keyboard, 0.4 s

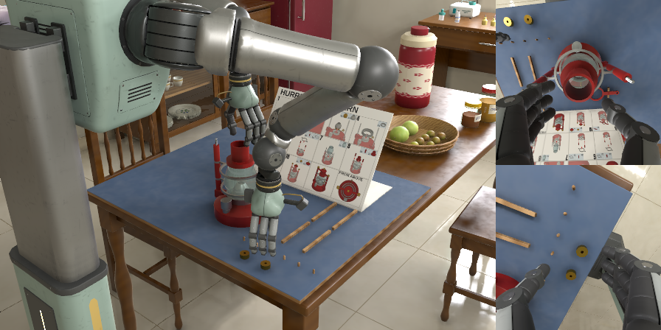R 28 766 1138, -3 100 1, -25 0 -97, 77, tips 0 -52 145, 23 42 147, 0 42 147, -23 43 147. L -30 602 1415, 2 100 -1, -64 2 77, 73, tips 0 45 145, 23 -42 147, 0 -46 147, -23 -42 147. Base. Camera 863, -1 44 90, 100 3 0

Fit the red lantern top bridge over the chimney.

R> a6 f19 s4 q3 l1 x24 thumb 0 11 0 index 0 -7 0 middle 0 -7 0 ring 0 -6 0 L> d48 f15 w43 q28 j1 z8 index 0 -1 0 middle 0 2 0 ring 0 -1 0
